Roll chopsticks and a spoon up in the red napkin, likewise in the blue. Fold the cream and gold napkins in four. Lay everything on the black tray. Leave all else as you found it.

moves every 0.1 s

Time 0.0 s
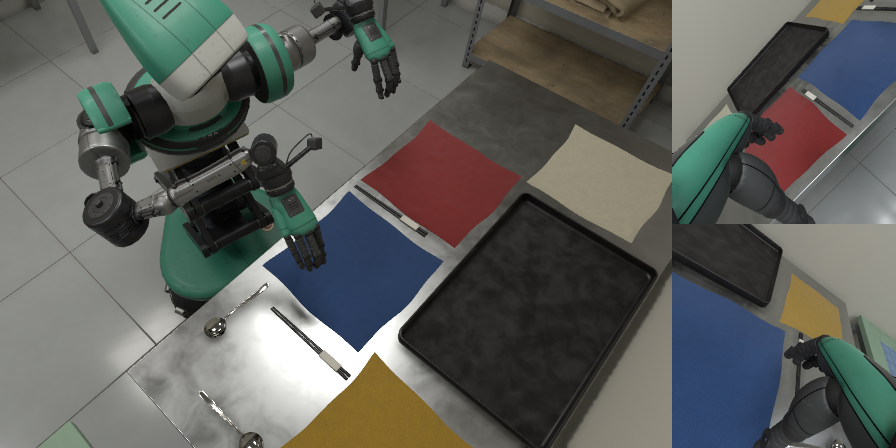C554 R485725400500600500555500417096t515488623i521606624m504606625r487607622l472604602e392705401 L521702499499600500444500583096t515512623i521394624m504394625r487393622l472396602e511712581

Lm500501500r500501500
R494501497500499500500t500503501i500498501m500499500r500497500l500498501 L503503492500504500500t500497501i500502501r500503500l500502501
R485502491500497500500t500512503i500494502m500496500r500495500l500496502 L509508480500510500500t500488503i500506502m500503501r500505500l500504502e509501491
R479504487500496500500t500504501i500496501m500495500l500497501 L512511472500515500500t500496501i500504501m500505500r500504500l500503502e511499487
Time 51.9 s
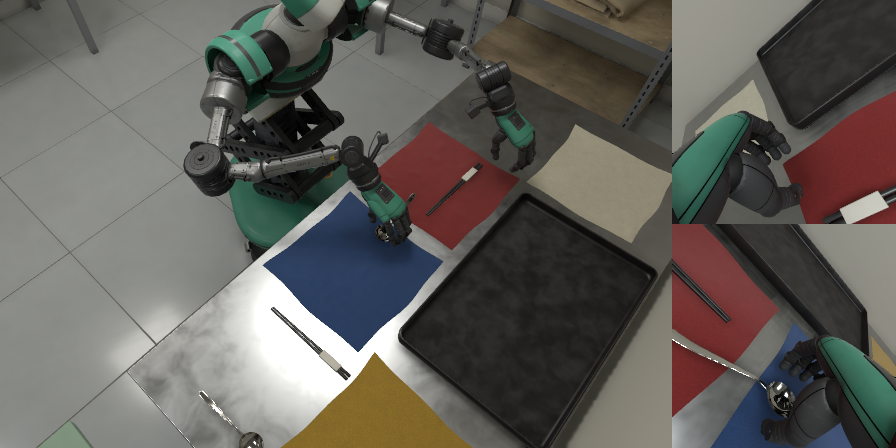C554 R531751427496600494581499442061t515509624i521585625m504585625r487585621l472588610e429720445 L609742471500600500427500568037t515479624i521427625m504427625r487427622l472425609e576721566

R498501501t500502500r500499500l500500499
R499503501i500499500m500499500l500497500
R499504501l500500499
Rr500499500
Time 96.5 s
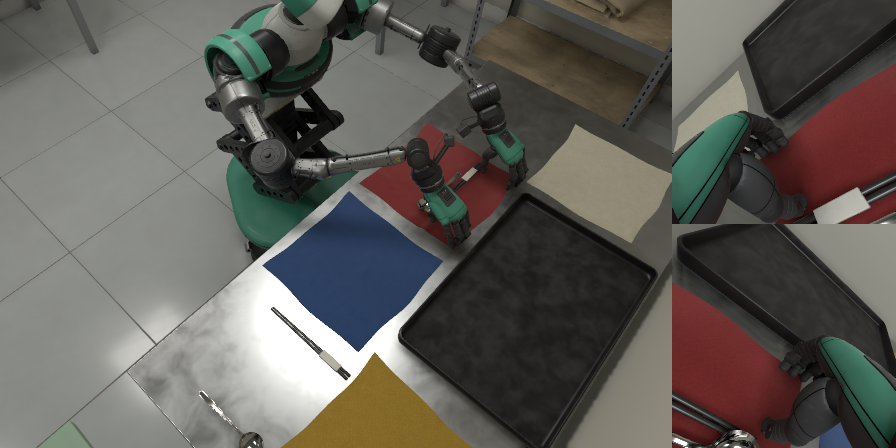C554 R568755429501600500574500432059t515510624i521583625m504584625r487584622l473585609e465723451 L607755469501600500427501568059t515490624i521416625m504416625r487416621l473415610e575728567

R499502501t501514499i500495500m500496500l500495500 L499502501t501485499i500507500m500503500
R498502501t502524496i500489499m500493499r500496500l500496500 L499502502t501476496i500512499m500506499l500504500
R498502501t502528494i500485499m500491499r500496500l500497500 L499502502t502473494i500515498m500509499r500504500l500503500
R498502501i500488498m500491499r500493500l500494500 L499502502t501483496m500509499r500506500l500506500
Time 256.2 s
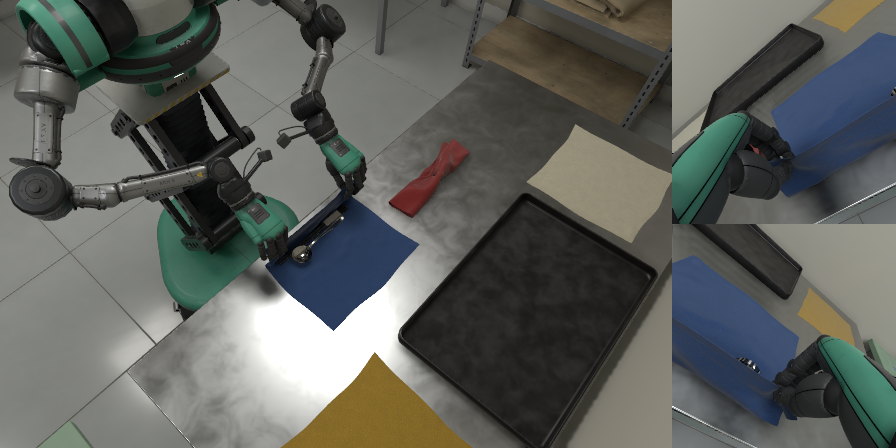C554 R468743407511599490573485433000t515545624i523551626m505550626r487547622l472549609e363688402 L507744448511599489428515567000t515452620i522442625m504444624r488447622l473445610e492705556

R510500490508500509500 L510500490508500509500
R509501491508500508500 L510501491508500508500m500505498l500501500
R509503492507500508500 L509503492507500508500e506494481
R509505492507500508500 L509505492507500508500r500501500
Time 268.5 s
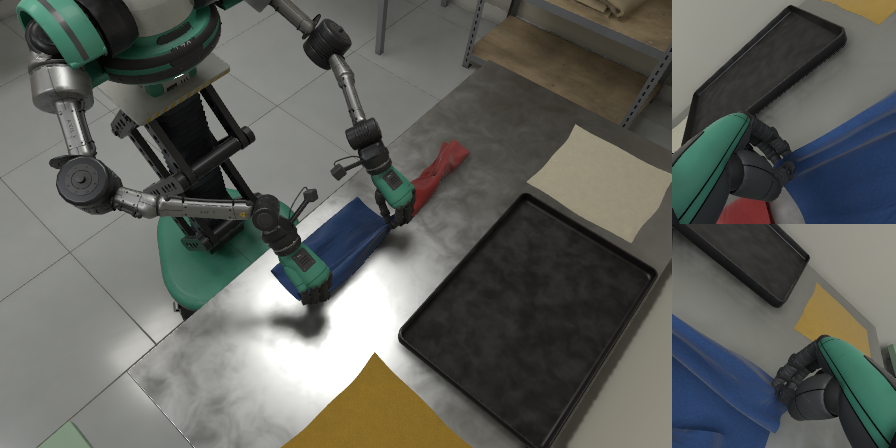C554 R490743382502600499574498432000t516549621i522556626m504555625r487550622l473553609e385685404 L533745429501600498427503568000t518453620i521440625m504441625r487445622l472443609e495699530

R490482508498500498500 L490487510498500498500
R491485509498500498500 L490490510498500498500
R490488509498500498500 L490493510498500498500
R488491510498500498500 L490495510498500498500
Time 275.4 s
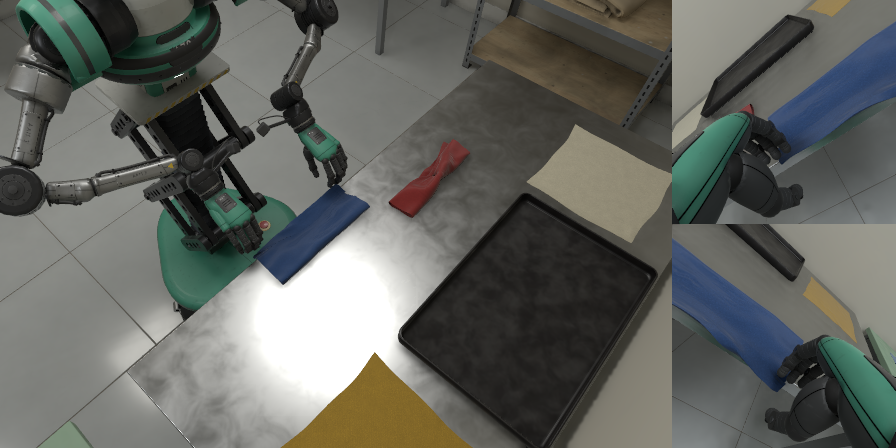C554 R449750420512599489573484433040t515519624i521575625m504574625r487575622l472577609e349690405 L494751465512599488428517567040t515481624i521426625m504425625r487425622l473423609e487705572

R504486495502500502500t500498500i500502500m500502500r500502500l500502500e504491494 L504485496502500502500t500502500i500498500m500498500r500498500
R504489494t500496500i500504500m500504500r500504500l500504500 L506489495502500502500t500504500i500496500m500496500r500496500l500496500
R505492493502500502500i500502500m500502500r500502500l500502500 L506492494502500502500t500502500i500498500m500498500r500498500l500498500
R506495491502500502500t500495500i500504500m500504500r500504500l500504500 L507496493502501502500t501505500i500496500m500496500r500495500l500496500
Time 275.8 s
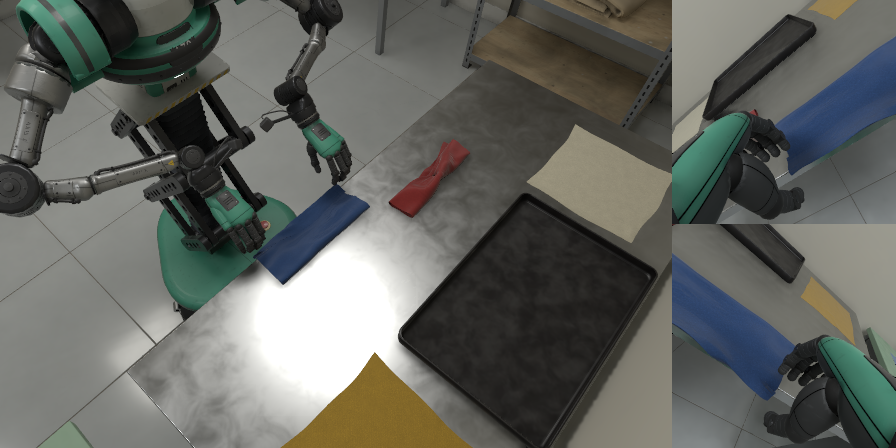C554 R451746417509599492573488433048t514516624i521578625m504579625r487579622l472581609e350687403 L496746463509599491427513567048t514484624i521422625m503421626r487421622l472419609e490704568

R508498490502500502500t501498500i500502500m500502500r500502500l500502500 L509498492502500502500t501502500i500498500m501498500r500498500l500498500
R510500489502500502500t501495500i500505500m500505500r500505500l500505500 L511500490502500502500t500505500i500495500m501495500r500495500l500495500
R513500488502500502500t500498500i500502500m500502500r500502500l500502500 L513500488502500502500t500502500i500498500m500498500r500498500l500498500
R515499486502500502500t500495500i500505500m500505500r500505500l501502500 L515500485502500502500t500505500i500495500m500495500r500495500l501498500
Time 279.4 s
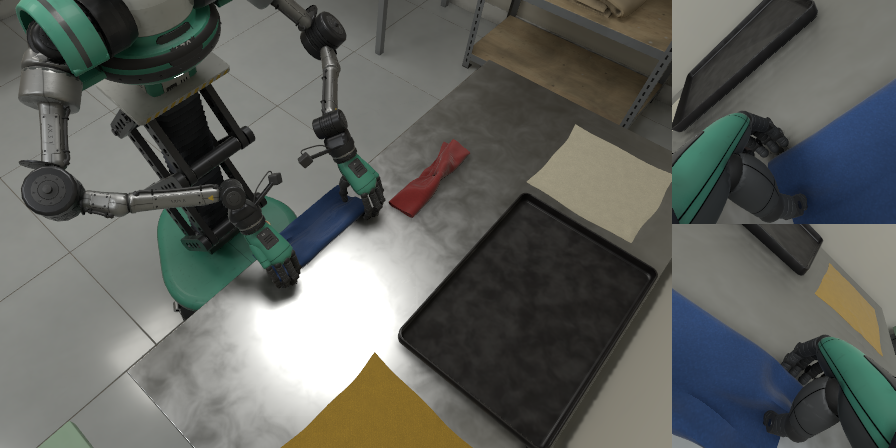C554 R470755401500600500574500433049t515518624i521581625m504583626r487580622l473581609e368690403 L515755445500600500427500568060t515490624i521416625m504415625r488415621l472414609e492705548

Ri500496499m500495499r500495500l500496500 Lt500490500i500505500m500501500
R501500500t500502500i500497500r500495500l500495500 Lt500497500i500503500m500504500r500502500l500502500
Ri500498500m500497500r500496500l500496500 L500500501t500498500i500502500m500502500r500504500l500503500
Rm500498500r500497500l500497500 Lt500503500m500503500r500499500l500499500
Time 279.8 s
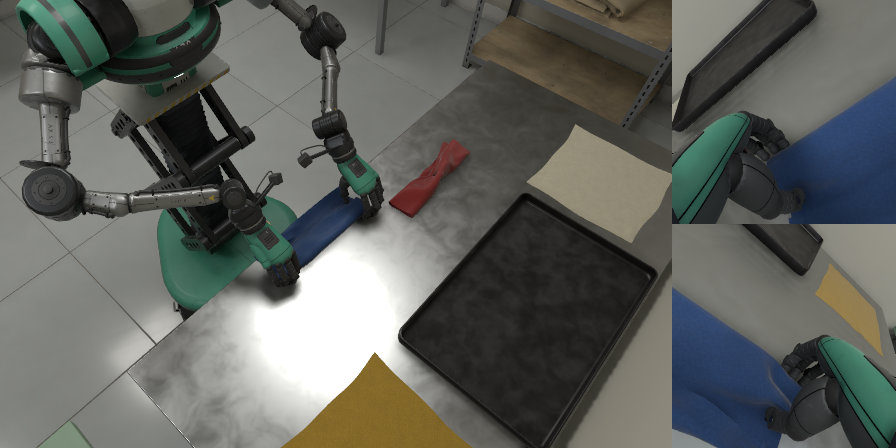C554 R470755401500600500574500433042t515521624i521577625m504578625r487574622l473576609e368690403 L514755445500600500427500568051t515485624i521420625m504418625r488421622l472420609e492706548

Ri500499500r500497500l500497500 Lt500502500
Ri500499500m500498500 Lt500499500i500502500m500503500r500501500l500501500
Rt500499500m500499501r500501500l500501500 Lt500497500m500501500r500505500l500505500
Rt500497500i500501500m500500501r500504500l500504500 L499500500t500492500i500504500m500501500
Rt500496500m500502500r500506500l500506500 Lt500488498i500506499m500503499r500504500l500503500
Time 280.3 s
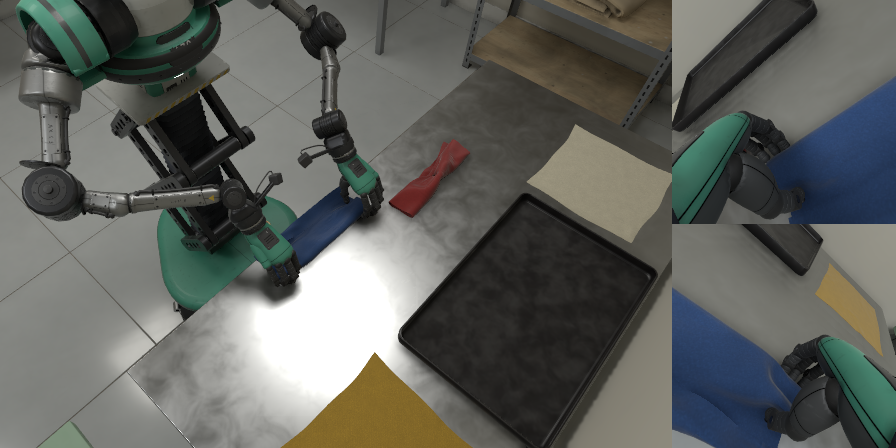C554 R470755401500600500574500433042t515520624i521576625m504576625r487574622l472575609e368690403 L514755445500600500427500568046t515483624i521422625m504420625r488424622l472422609e492706548

Rl500505500 Li500506499m500504499r500503500l500503500
Rt500498500m500501500 Lt500495499m500504500r500504500l500504500
Rt500501500i500498500m500497500r500498500l500498500 Li500502500r500504500l500504500
Rt500505500m500499500r500495500l500494500 Lt500501501
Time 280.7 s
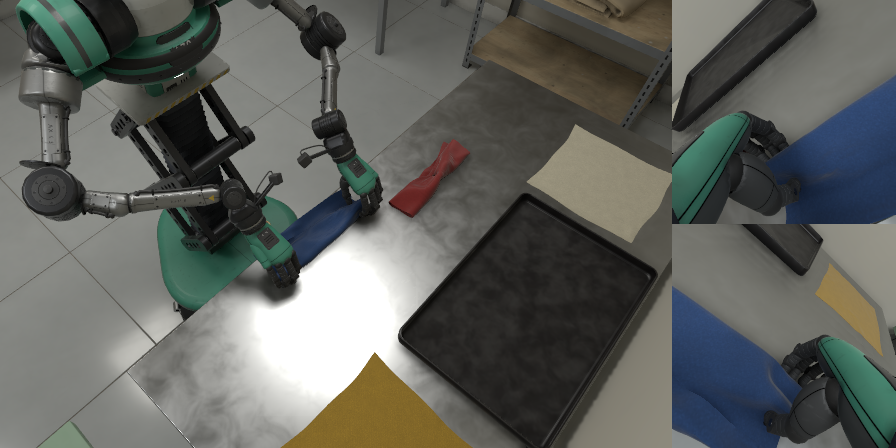C554 R470755401500600500574500433045t515517624i521577625m504577625r487577622l472580609e368690403 L514755445500600500427500568032t515474623i521428625m504425625r488428622l472427609e492706548

Rt500509499i500496500m500499500 Lt500502501m500501500r500503500l500502500
R500500499t501513498i500495499m500498499r500496500 Ll500502500
Ri500495499m500497499r500497500l500498500 L500500501t500499500i500501500m500502500r500502500
Rt500507499i500495500m500496500r500497500l500497500
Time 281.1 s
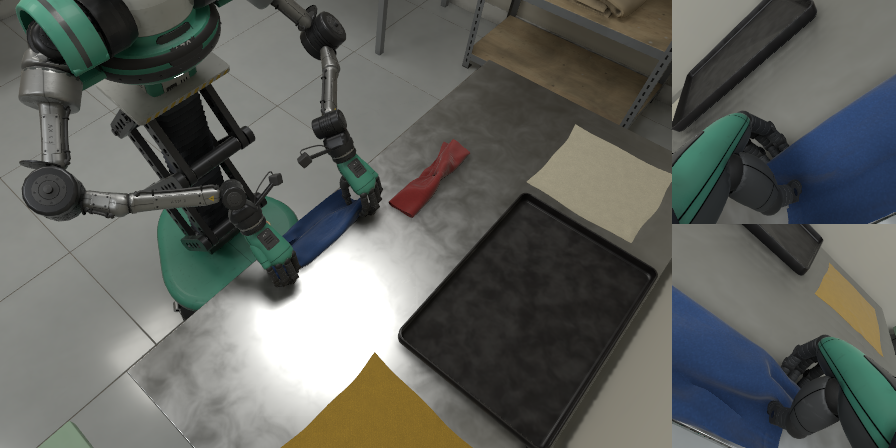C554 R470755401500600500574500433029t516529623i521571624m504575624r487572622l472574609e368690403 L514755445500600500427500568033t515475624i521429625m504426625r488431621l472429609e492706548

Rt500504499m500497500r500497500l500497500 Ll501501500
Rt500503500i500497500m500497500r500497500l500497500 Lt500498500i500502500m500501500r500501500l501502500
Rt500504500i500496500m500496500r500497500l500497500 Lt500493499i500504500m500502500
Rr500497500l500497500 L499500501t501491498i500505499m500503499r500501500l500501500
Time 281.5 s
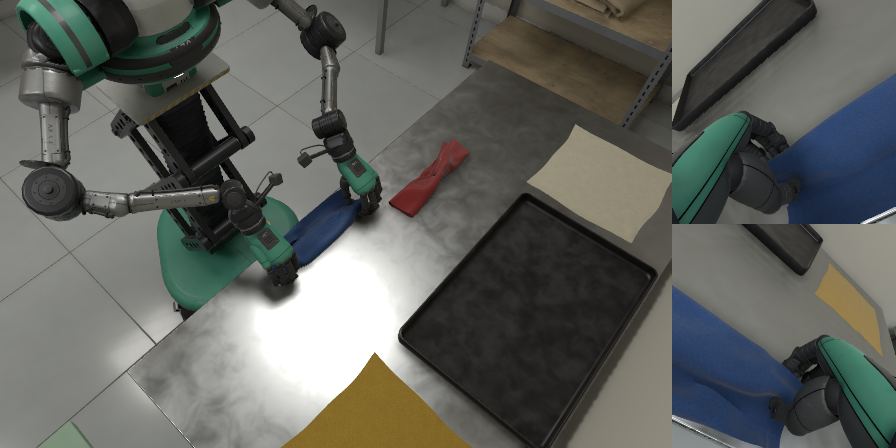C554 R470755401500600500574500433021t516533623i521567625m504570625r487568622l472570609e368690403 L514755445500600499427500568028t515472624i521431625m504428625r488432621l473431609e492706548

Rt500504499i500496499m500497500r500497500l500497500 Lt500492498i500505499m500503499r500502500l500501500
Rt500504499i500496499m500497500r500496500l500496500 Lt500495499i500504500m500503500r500502500l500502500
Lr500502500
Rt500503500m500498500 Lt500497500i500503500m500502500r500502500l500502500
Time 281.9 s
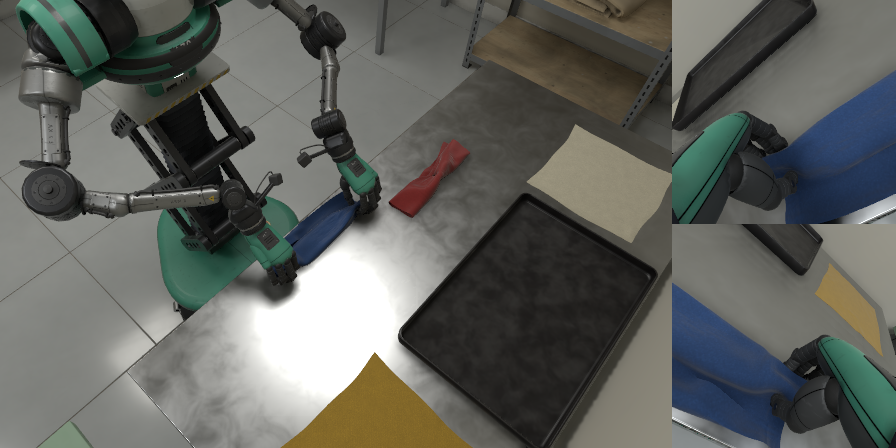C554 R470755401500600500574500433013t516536622i521563624m504567625r487563622l472566609e368690403 L514755446500600499427500568016t516465622i521436625m504431625r488435621l473433609e492706548

Rt500503500i500498500m500498500r500499500l500498500 Lt500497500m500503500r500503500l500503500
Rm500498500r500498500 Lt500497500i500503500
Rt500504499i500497500m500498500l500498500 Lt500497499i500503499m500503500r500503500l500503500
Rt500504499i500496500m500498500r500498500l501498500 Lt500496499i500504499m500503500
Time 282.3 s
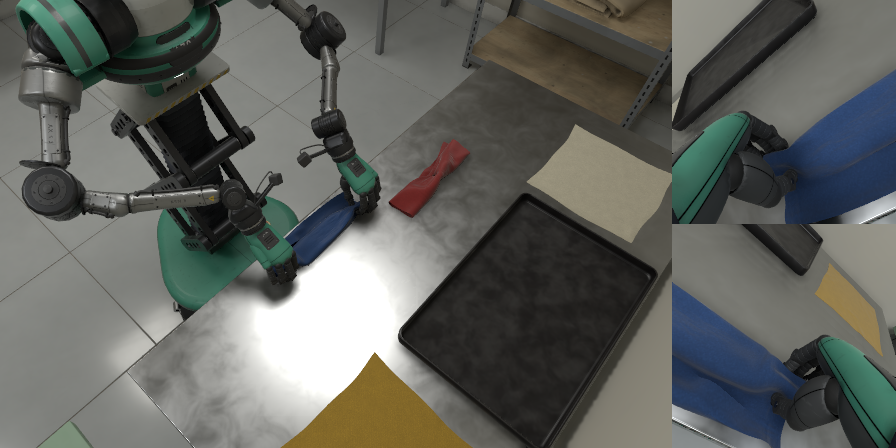C554 R470755401500600500574500433010t516538622i521563625m504564625r487562622l472564609e368690403 L514755446500600499427500568012t516463622i521437625m504434625r488438621l473436609e492706548

Rt500504499i500496499m500498500r500498500 Li500504499r500502500l500502500
Rt500504499i500496499m500498500r500498500l500498500
Rt500504499i500496499m500498500r500498500l500498500 Lt500497499m500502499r500501500l500502500
Lt500496499i500504499r500501500
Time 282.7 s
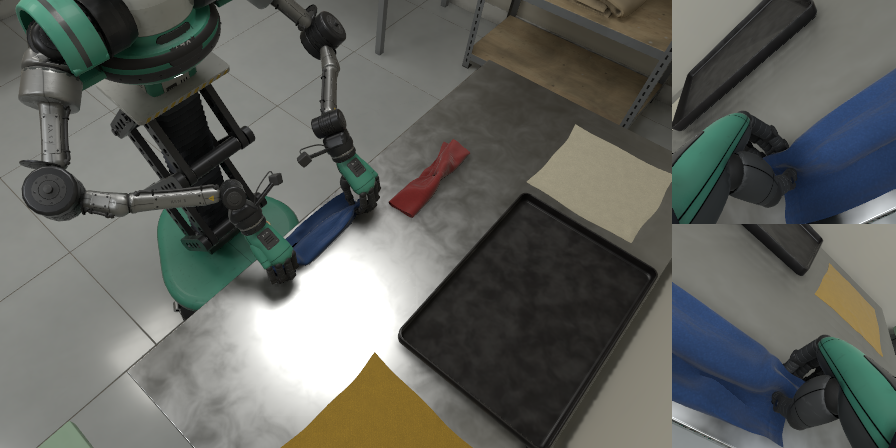C554 R470755401500600500574500433007t516539622i521561625m504562625r488559622l472561609e368690403 L514755446500600499427500568009t516462622i521439624m504436625r488440621l472438609e492706548

Rt501504499m500498499r500499500l500499500
Rt501504499i500496499r500499500l500499500
Lr500501500
Rt500504499m500499500r500499500l500499500
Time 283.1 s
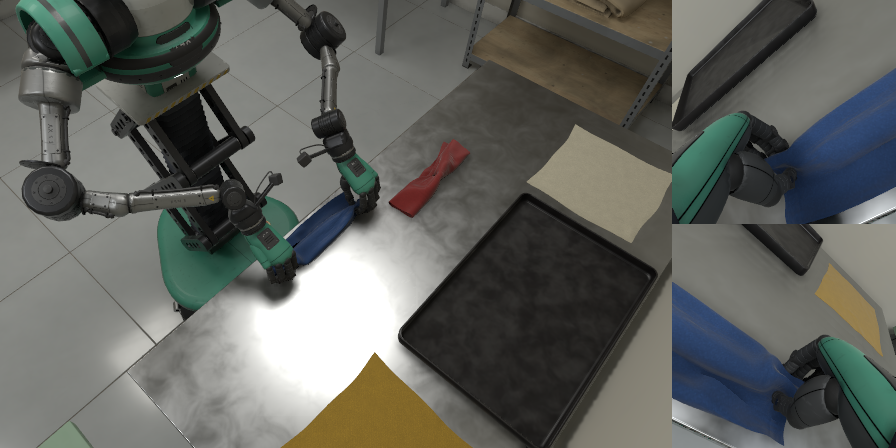C554 R470755401500600500574500433005t516540622i521560625m504560624r488558622l472560609e368690403 L514755446500600499427500568009t516461622i521439624m504437624r488441621l472439609e492706548

hold
hold
Rt501505499r500499500
Rl500499500
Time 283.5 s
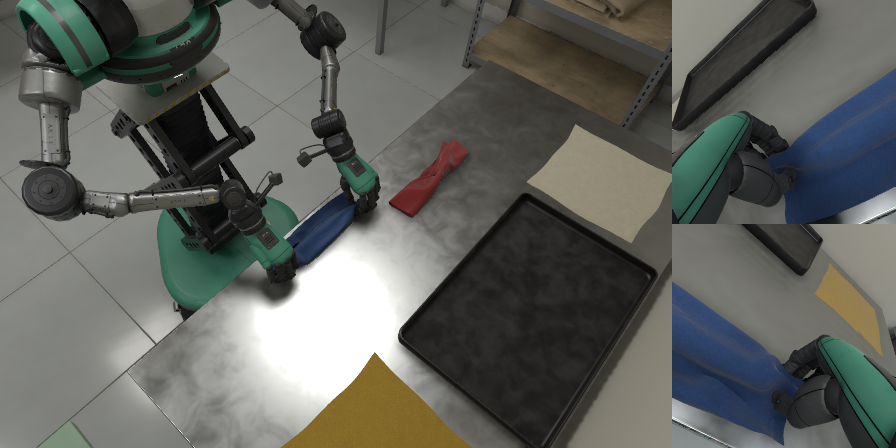C554 R470755401500600500574500433005t516540622i521560625m504560624r488557622l472559609e368690403 L514755446500600499427500568008t516461622i521439624m504437624r488441621l472439609e492706548

Ri499495499m500499500
hold
Rt500505498m500498500r500499500l500499500
hold
Rt501506498i500494498
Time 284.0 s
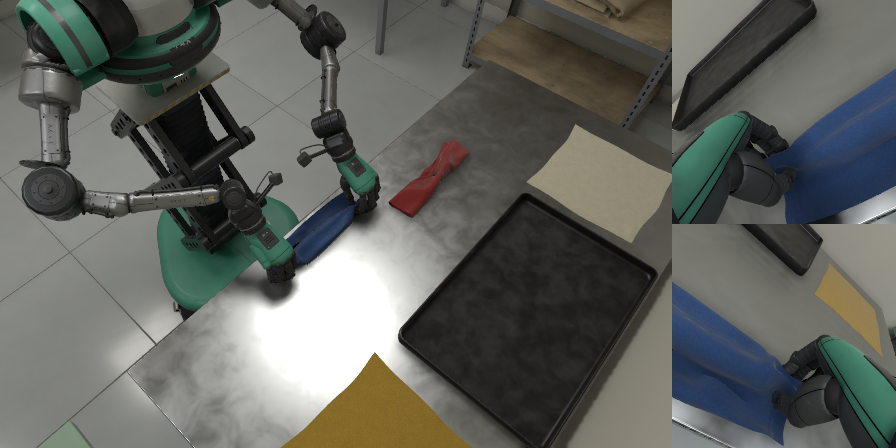C554 R470754401500600500574500433004t515541623i520560625m504559625r488556622l472558609e368690403 L514755446500600499427500568008t516461622i521439624m504437624r488441621l472439609e492706548

hold
hold
hold
hold
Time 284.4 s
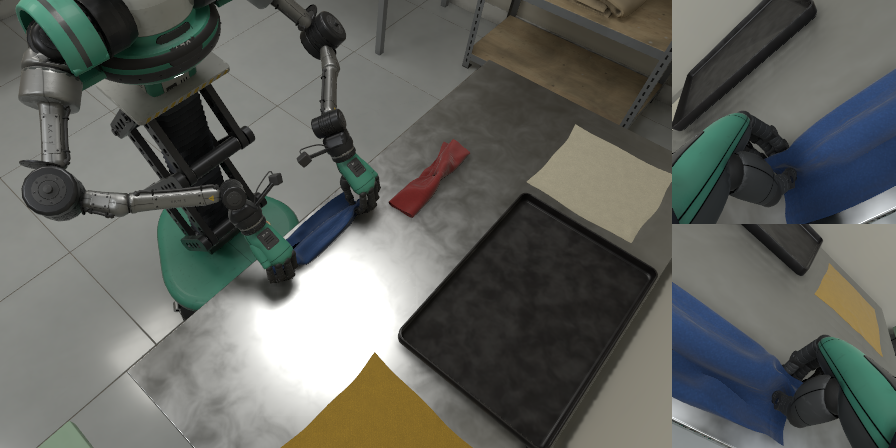C554 R470754401500600500574500433004t515541623i521560625m504559625r488556622l472557609e368690403 L514755446500600499427500568008t516461622i521439624m504437624r488441621l472439609e492706548

hold
Rr500499500
hold
hold
hold
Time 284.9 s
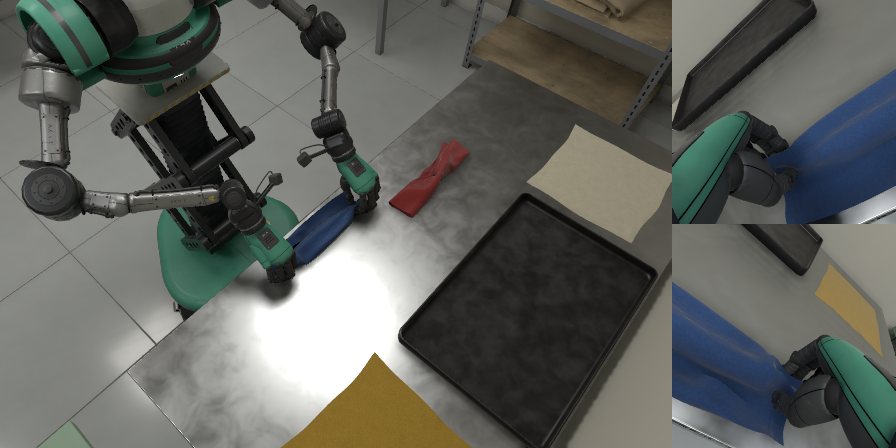C554 R470754401500600500574500433004t515541623i521560625m504559625r488555622l472557609e368690403 L514755446500600499427500568008t516461622i521439624m504437624r488441621l472439609e492706548

hold
hold
hold
hold
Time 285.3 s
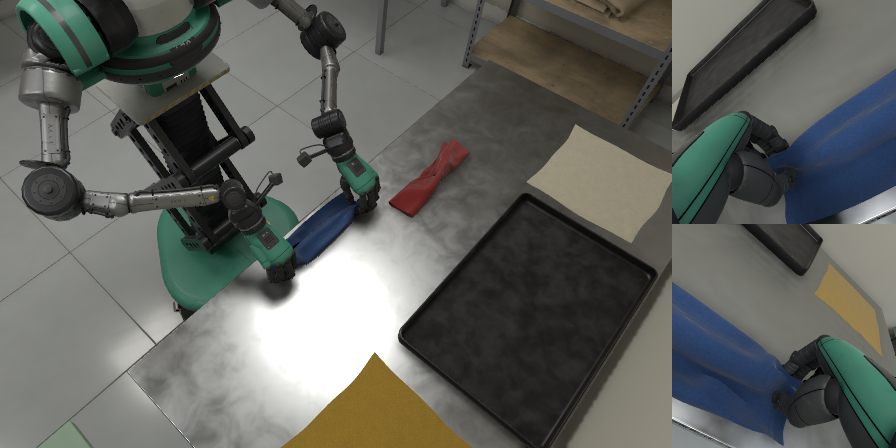C554 R470754401500600500574500433004t515541623i521560625m504559625r488555622l472557609e368690403 L514755446500600499427500568008t516461622i521439624m504437624r488441621l472439609e492706548

hold
hold
hold
hold
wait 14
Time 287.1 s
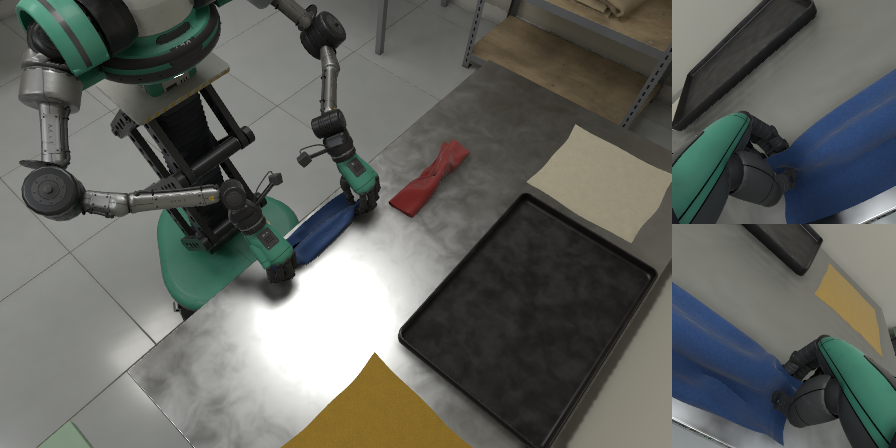C554 R470754401500600500574500433004t515541623i521560625m504559625r488555622l472557609e368690403 L514755446500600499427500568008t516461622i521439624m504437624r488441621l472439609e492706548

hold
hold
hold
hold
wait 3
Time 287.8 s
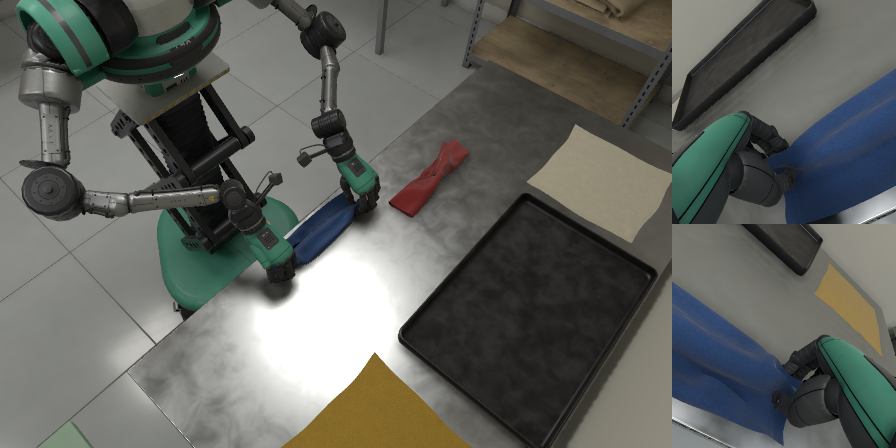C554 R470754401500600500574500433004t515541623i521560625m504559625r488555622l472557609e368690403 L514755446500600499427500568008t516461622i521439624m504437624r488441621l472439609e492706548

hold
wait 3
R501500499 L500499500
R502496498 L501496499
R504492496 L503492497
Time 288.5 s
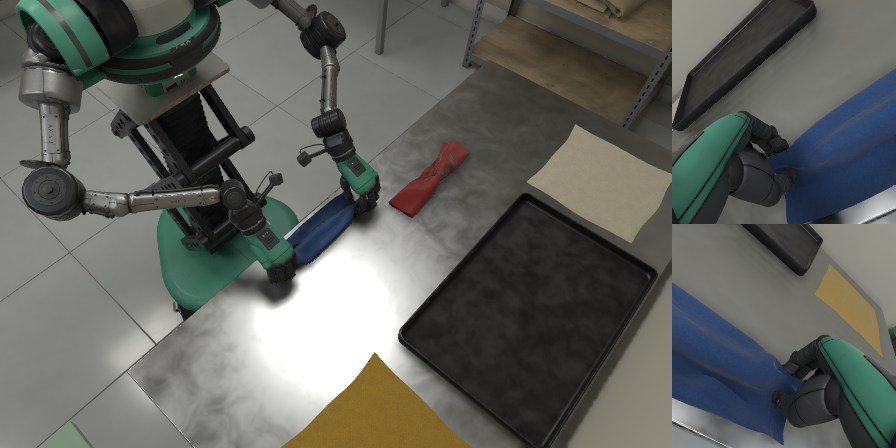C554 R470754401500600500574500433003t516541623i521559625m504559625r488555622l472557609e368690403 L514754446500600500427500568008t516461622i521439624m504437624r488441621l472439609e492705548

R504490496 L504490496m500501500
R504490496 L505490497l500501500
R504489496 L505490497i500502500
R504489496 L504490497t500498500m500501500r500501500
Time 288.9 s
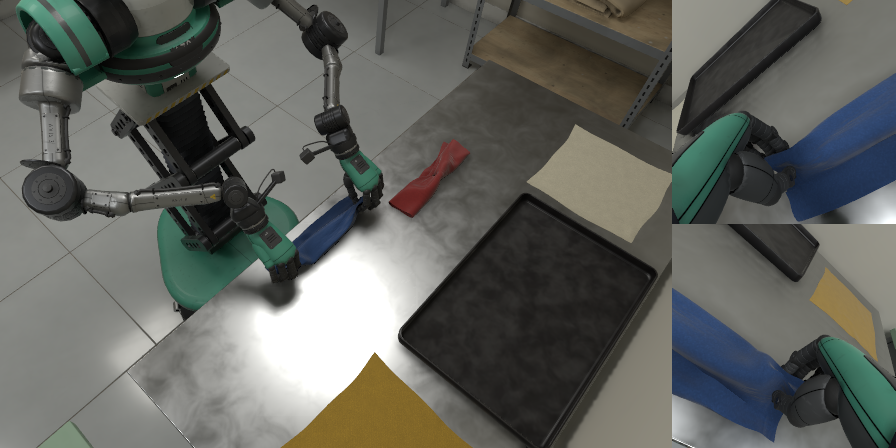C554 R472750399500600500574500433003t516541623i521559625m504559625r488555622l472557609e369688402 L516750444500600500427500568005t516459622i521441624m504438624r488441621l472440609e493704546

R504490496m500498499 L504490497i500502500
R504490495 L505489497t500497499i500502499m500502500l500501500
R504489495 L505489496t500497499i500503499r500501500
R504489496 L504490496l500501500
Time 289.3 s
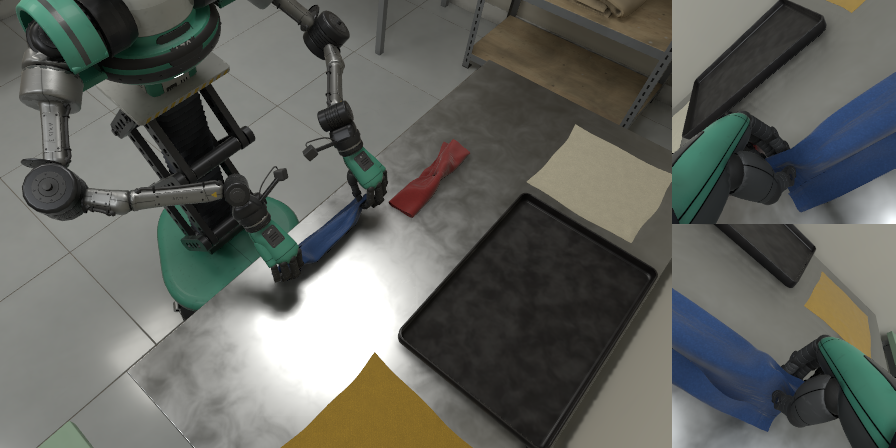C554 R474745397500600500574500433003t516541623i521559625m504559624r488555622l472557609e371687402 L518746442500600500426500568003t516459622i521442624m504439624r488442621l472441609e494703545

R504490496 L504490497r500501500
R503491496 L504490497
R502494497
Lt500497499
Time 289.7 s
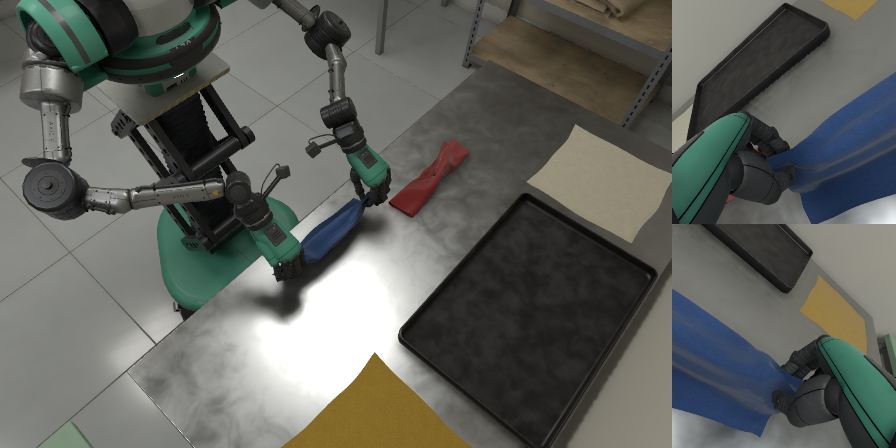C554 R475742395500600500574500433003t516541623i521559625m504559624r488555622l472557609e372686401 L520743441500600499426500568003t516459622i521442624m504439624r488443621l472441609e495702543

hold
hold
hold
R505495496 L505495496
R510490491e509493498 L510490491
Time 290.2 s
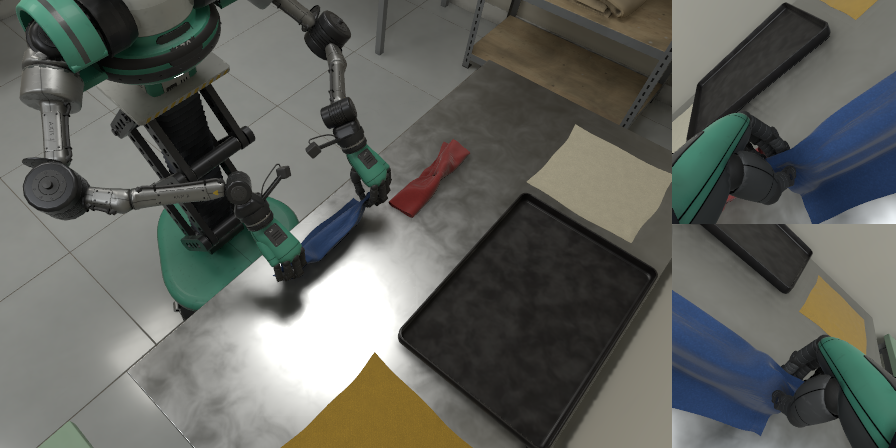C554 R476741394500600500574500433003t516541623i521559625m504559624r488555622l472557609e372685401 L520742441500600499426500568003t516459622i521442624m504439624r488443621l472441609e495702542

R512488489 L512488489
R511489489 L512489489
R511489490 L511489489
R511489489 L511489490
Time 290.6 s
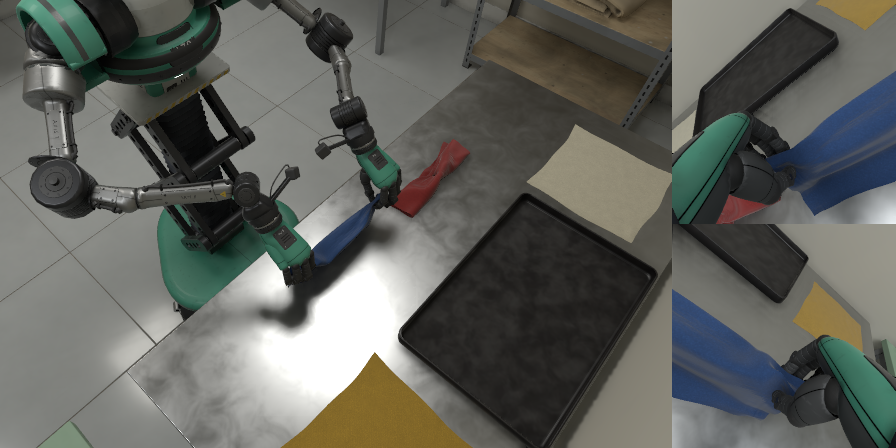C554 R481737390500600500574500433003t516541623i521559625m504559624r488555622l472557609e377683401 L525737436500600500426500568003t516459622i521442624m504439624r488443621l472441609e496699537

R511489489 L511489489
R512489490 L512489489
R512489490 L512489490
R512488489 L511489490
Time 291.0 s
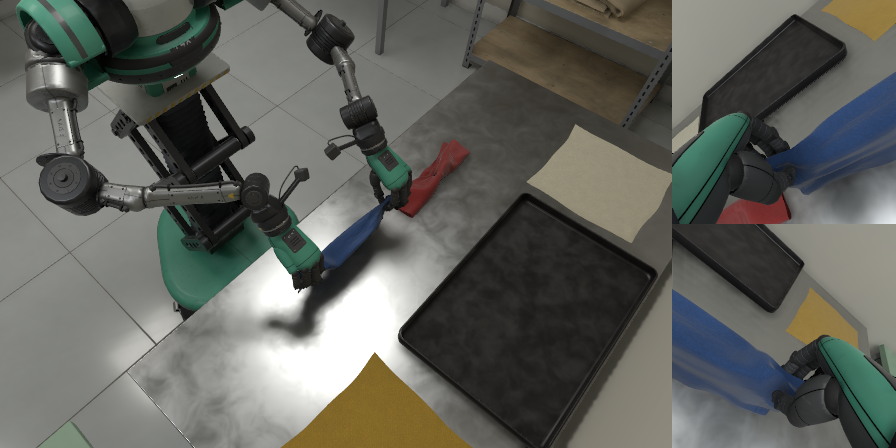C554 R487732385500600500574500433003t516541623i521559625m504559624r488555622l472557609e382681401 L531733431500600500426500568003t516459622i521442624m504439624r488443621l472441609e497696531

R511488489 L511489489
R510490490 L510489490
R506493494 L507493494
hold
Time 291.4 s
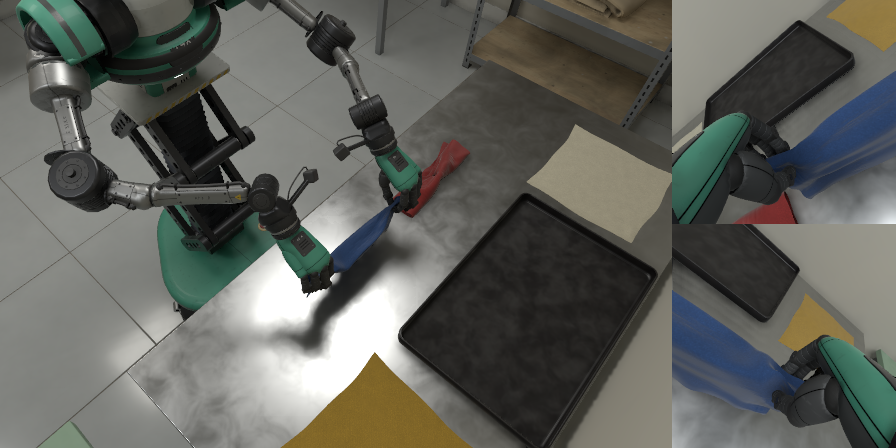C554 R491728381500600500574500433003t516541623i521559625m504559624r488555622l472557609e386679402 L535729427500600500426500568003t516459622i521442624m504439624r488443621l472441609e497693526

hold
hold
R500500500
hold
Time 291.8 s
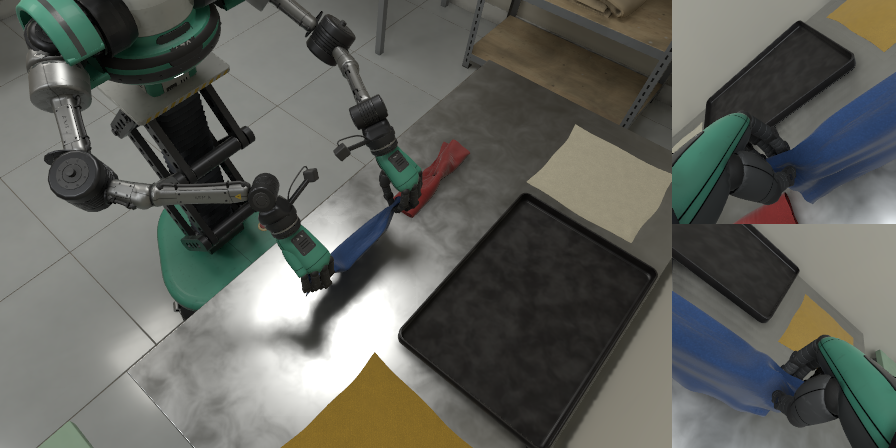C554 R491728381500600500574500433003t516541623i521559625m504559624r488555622l472557609e386679402 L535729427500600499426500568003t516459622i521442624m504439624r488443621l472441609e497693526

hold
hold
hold
hold
